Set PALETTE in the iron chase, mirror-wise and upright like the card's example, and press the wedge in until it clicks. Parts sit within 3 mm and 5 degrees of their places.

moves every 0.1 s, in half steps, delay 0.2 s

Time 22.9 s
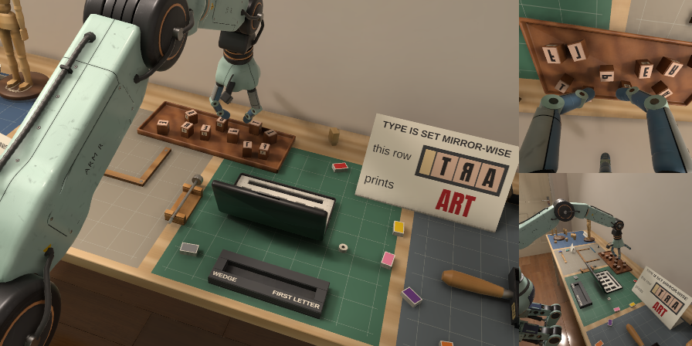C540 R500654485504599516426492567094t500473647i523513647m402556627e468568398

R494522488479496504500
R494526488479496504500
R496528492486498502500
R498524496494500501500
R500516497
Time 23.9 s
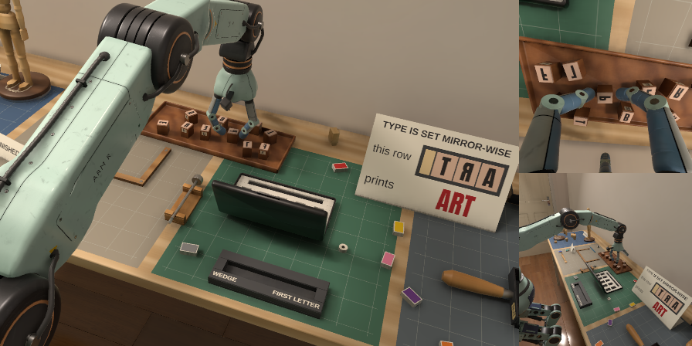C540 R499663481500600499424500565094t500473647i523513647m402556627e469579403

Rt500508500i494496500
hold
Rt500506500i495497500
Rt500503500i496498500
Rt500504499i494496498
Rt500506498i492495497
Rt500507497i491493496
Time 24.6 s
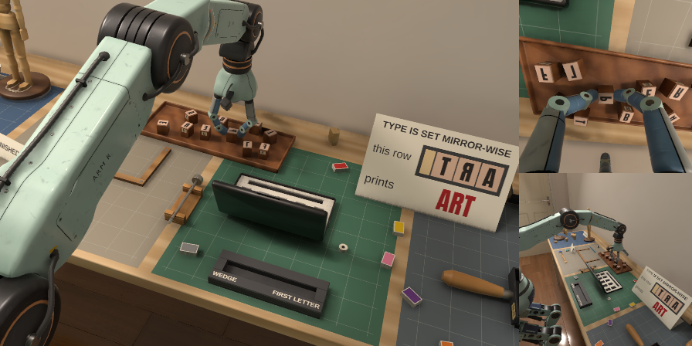C540 R499663481500600499424500565087t500480647i518511648m402556627e469579403

Ri491491495
Rt500507496i492489494
hold
hold
hold
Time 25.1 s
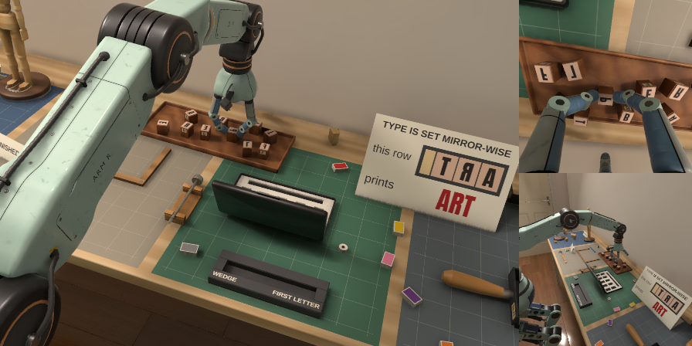C540 R499663481500600499424500565085t500480646i515511646m402556627e469579403

hold
R502496501
R502490501
R500476500
R501462496500502500500
R507450478500516500500
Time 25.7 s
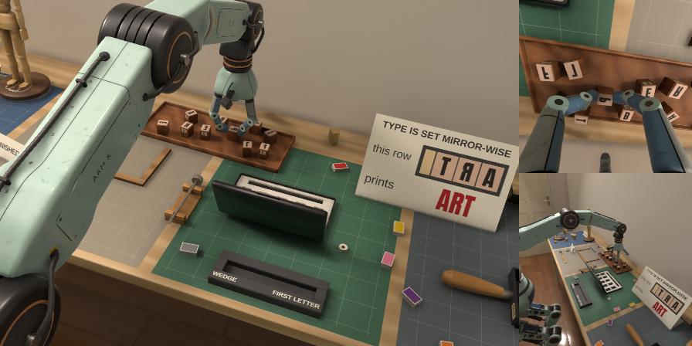C540 R499661481500600499424500565085t500480646i515511646m402556627e469578403

R514444458500534500500
R519444442500554500500
R523446430500568500500
R526452427499574502500
R525456424499580502500
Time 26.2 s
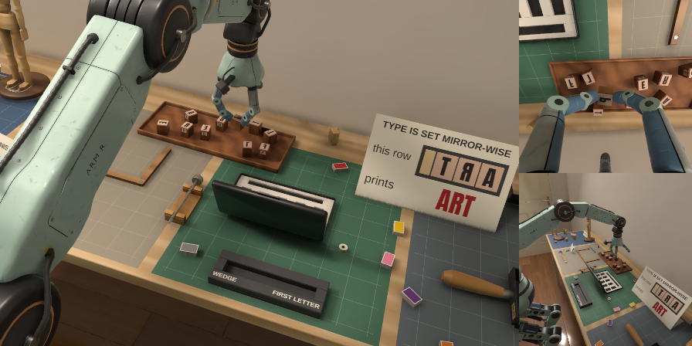C540 R502647471500600500448500585085t500480646i515511646m402556627e469561392

R526462427497584500500
R523464430497586500500
R522468431498588499500
R524470433498588499500
R524474433499590502500
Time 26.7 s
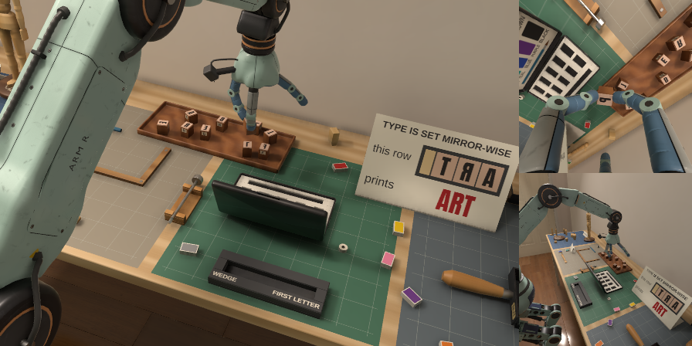C540 R509636451500600500524500597085t500480646i515511646m402556627e469546378

R522476431499592502500
R524478433497590500500
R524478433498592499500
R523482434498592499500
R522484431500592500500
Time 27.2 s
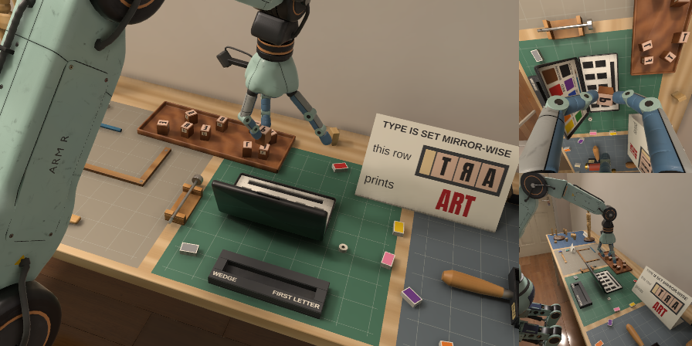C540 R515630432500600500589500546085t500480646i515511646m402556627e467537366

R522488431499590502500
R523488430497592500500
R522492431498592499500
R523496430498592499500
R525500428500592500500
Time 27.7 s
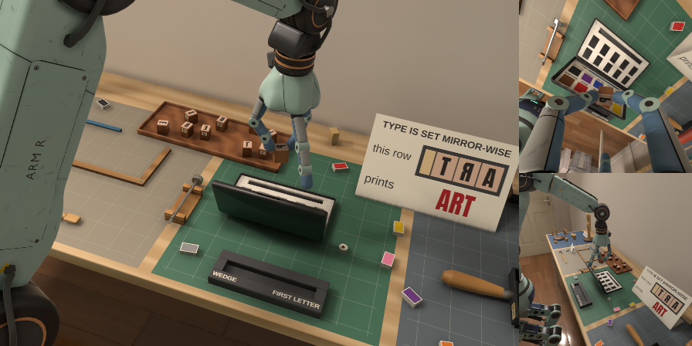C540 R521626411500600500588500453085t500480646i515511646m402556627e464531356

R525504428500590500500
R526512427497590500500
R525518428497588500500
R523530430498586499500
R521542433498582499500
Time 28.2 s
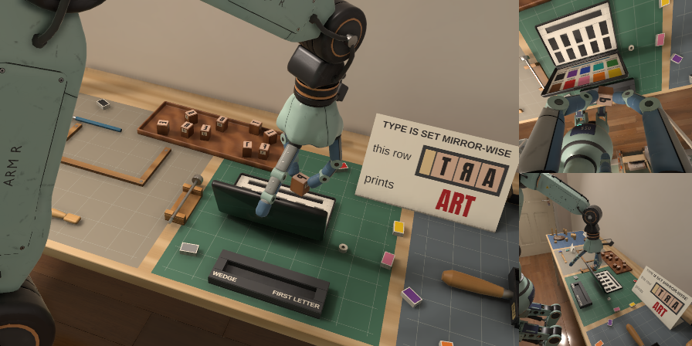C540 R527628393500600500530500404085t500480646i515511646m402556627e463529349

R519558442500580500500
R516570449500578500500
R511572466498566499500
R506570479498554499500
R502554491500538500500
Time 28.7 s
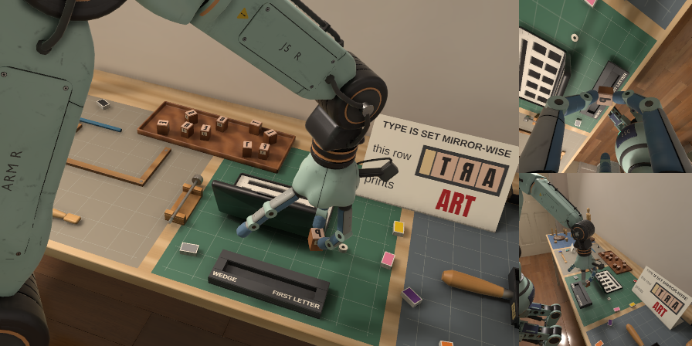C540 R533642377500600500455500410085t500480646i515511646m402556627e469531350

R500540497500524500500
R500526500498514499500
R500512500
R500504500500502500500
hold
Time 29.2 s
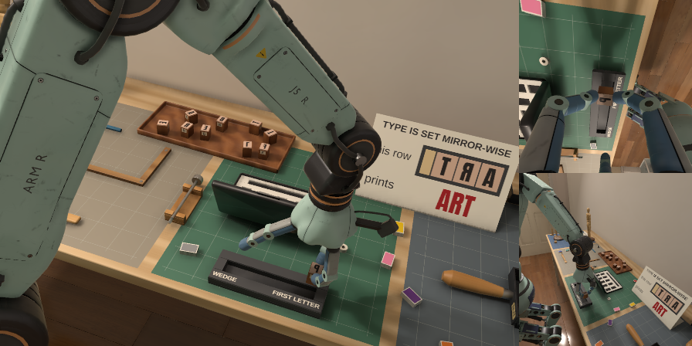C540 R533654376500600500433500426085t500480646i515511646m402556627e474534352

hold
R498502499
R497504498500498500500
R492510497500496500500
R491516496500494500500
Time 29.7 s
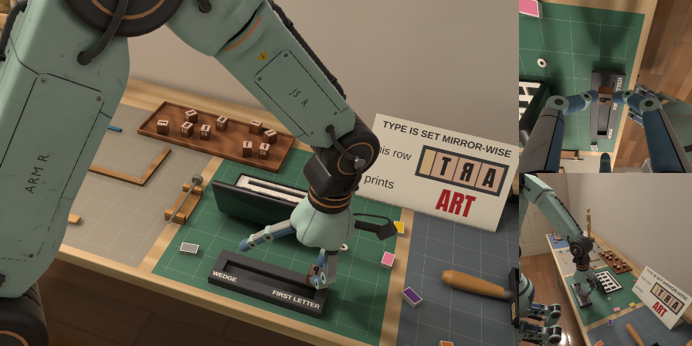C540 R533655375500600500433500426085t500480646i515511646m402556627e474534352

R494522498
R498524499500498500500
R500522500
R500518500
R503514500
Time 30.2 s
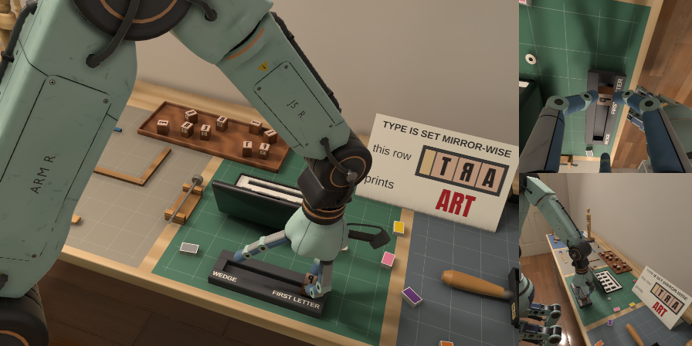C540 R532660375500600500435500424085t500480646i515511646m402556627e476535353

R507512498
R508508496
hold
R503500500
hold
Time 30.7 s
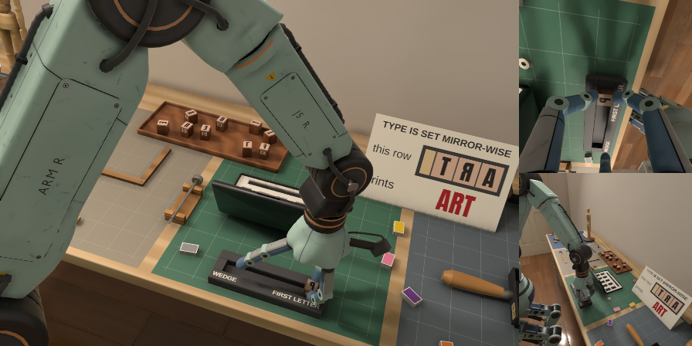C540 R533663374500600500435500424085t500480646i515511646m402556627e479537354

hold
hold
Rt500491500i510506500
Rt500486499i509505498
Rt500483499
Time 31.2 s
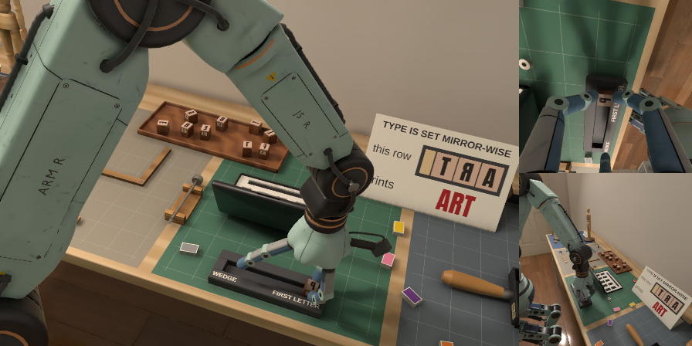C540 R533663374500600500435500424086t500479646i516512646m402556627e479537354

Rt500495500i505503500
Rt500504501i501499502
Rt500508501i500498502
Rt500506501
Ri499498500
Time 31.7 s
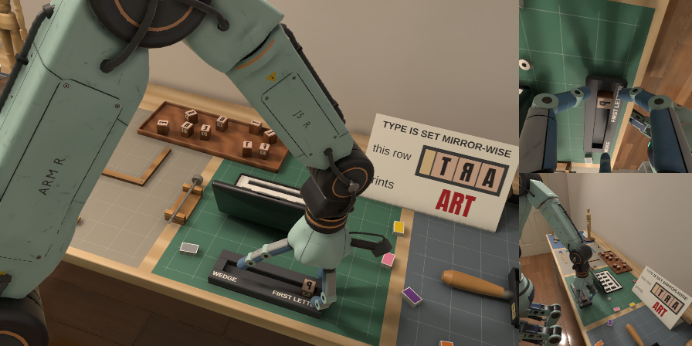C540 R533663374500600500435500424097t500471646i524515646m402556627e479537354

hold
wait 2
R500496500
R500490500
R500476500
R500460500500498500500
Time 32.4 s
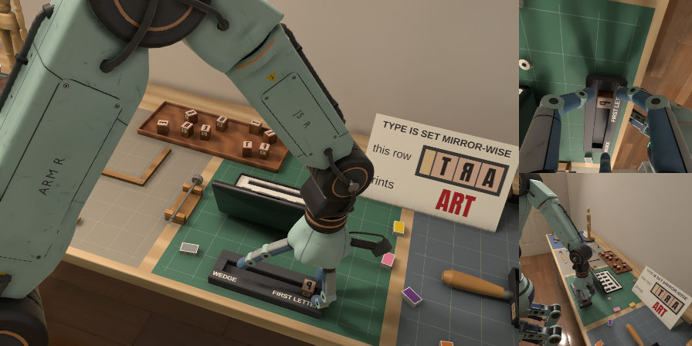C540 R533662374500600500435500424095t500473647i523514646m402556627e478536354

R496438502500488500500
R491420508500478500500
R481408525500468500500
R470408545500460500500
R462426569500454500500
